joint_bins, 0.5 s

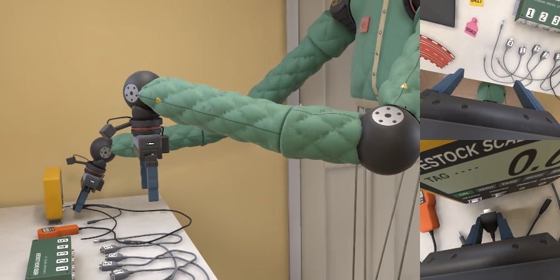R joints 35 34 -31 62 41 -58 7, 961 -501 39, 45 0 -89, 1 -100 0, 30. L joints 49 37 -53 97 59 -102 46, 805 214 249, 0 0 -100, 0 -100 0, 110. Torso joints 886. Base. Camera 946 1407 533, -22 -96 -15, -97 23 -3

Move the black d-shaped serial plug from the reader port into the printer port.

135 127 130 113 134 132 115 0 128 128 128 128 128 128 128 255 128 128 128 128
